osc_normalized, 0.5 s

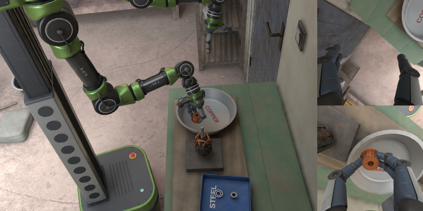R 499 -251 121, 0 -1 -100, -26 97 -1, 28, tips 0 -23 145, 12 21 147, -12 22 147. L 735 41 255, 27 -6 -96, -94 -25 -24, 126, tips 0 75 145, 12 -74 147, -12 -74 147. Base. Camera 226 -1173 1232, 9 69 -72, 95 -26 -14

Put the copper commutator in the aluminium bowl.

[0.024, 0.136, -0.380, 0.009, 0.006, 0.025, 0.80, 0.000, 0.000, 0.000, 0.000, 0.000, 0.000, 0.000, 0.000, 0.000, 0.000, 0.000, 0.000, 0.000, 0.000, 0.000, -1.00, 0.000, 0.000, 0.000, 0.000, 0.000, 0.000, 0.000, 0.000, 0.000, 0.000, 0.000, 0.000]
